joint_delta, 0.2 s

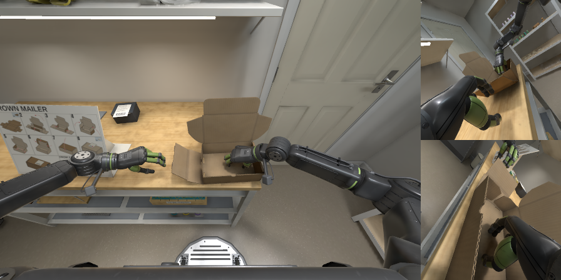R joints 51 52 -70 113 65 -47 -23, 436 -119 878, 23 -3 -97, 26 97 3, 50, tips 13 16 123, 23 81 125, 6 80 125, -10 40 65, -22 40 58. L joints 33 76 -59 106 155 -40 -99, 391 214 936, 18 -54 -82, -24 79 -57, 48, tips 15 -16 124, 23 -79 125, 6 -79 125, -10 -40 66, -21 -39 59. Torso joints 456. Base. Head 0 48. Camera 96 2 1424, 67 0 -74, 0 -100 0

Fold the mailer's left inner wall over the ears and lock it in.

R491494488482488497496502t502499501i501500501m500500500r500500499l500500500 L471468510475525497455503t500502500i500499500m500499500r500500501l500500501 B500500500
